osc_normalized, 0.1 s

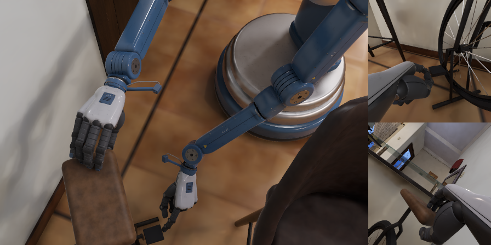R 915 310 698, 48 57 -67, 42 52 74, 65, tips 21 23 176, 29 108 178, 6 110 178, -18 106 173, -39 128 155. L 775 372 165, 59 -10 -80, -12 -99 3, 0, tips 46 -111 134, 40 -156 173, 8 -57 91, -14 -53 84, -31 -53 77. Camera 890 751 1708, -20 -40 -89, -91 41 2

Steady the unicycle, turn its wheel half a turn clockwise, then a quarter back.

[0.000, 0.000, 0.000, 0.000, 0.000, 0.000, 0.26, 0.000, 0.000, 0.000, 0.000, 0.000, 0.000, 0.000, 0.000, 0.000, 0.000, 0.000, 0.000, 0.000, 0.000, 0.000, -0.013, -0.057, 0.025, 0.004, -0.001, -0.006, 1.00, 0.000, 0.000, 0.000, 0.000, 0.000, 0.000, 0.000, 0.000, 0.000, 0.000, 0.000, 0.000, 0.000, 0.000, 0.000]
